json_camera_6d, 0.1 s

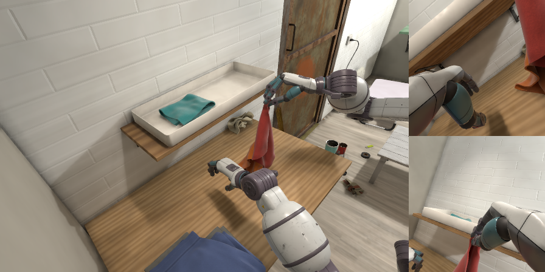R 249 -136 873, -66 56 50, -65 -76 -1, 0, tips 21 50 154, 31 62 155, 7 62 154. L 71 177 927, -21 55 81, 59 73 -35, 60, tips 21 -18 153, 30 -98 155, 6 -99 154. Base. Camera 844, -11 -78 -61
{"right": {"position": [0.249, -0.136, 0.873], "rotation": [-0.372, 0.335, -0.866, -0.653, -0.758, -0.012], "gripper": 0.000, "thumb": [0.021, 0.050, 0.154], "index": [0.031, 0.062, 0.155], "middle": [0.007, 0.062, 0.154]}, "left": {"position": [0.071, 0.177, 0.927], "rotation": [0.780, -0.402, 0.480, 0.589, 0.730, -0.346], "gripper": 0.060, "thumb": [0.021, -0.018, 0.153], "index": [0.030, -0.098, 0.155], "middle": [0.006, -0.099, 0.154]}, "base": [0.000, 0.000, 0.000]}

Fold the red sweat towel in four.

{"right": {"position": [0.248, -0.147, 0.869], "rotation": [-0.417, 0.316, -0.852, -0.623, -0.782, 0.014], "gripper": 0.000, "thumb": [0.026, 0.086, 0.137], "index": [0.028, 0.039, 0.143], "middle": [0.007, 0.052, 0.148]}, "left": {"position": [0.071, 0.177, 0.927], "rotation": [0.780, -0.403, 0.479, 0.590, 0.730, -0.346], "gripper": 0.061, "thumb": [0.022, -0.017, 0.153], "index": [0.030, -0.099, 0.155], "middle": [0.006, -0.099, 0.154]}, "base": [0.000, 0.000, 0.000]}
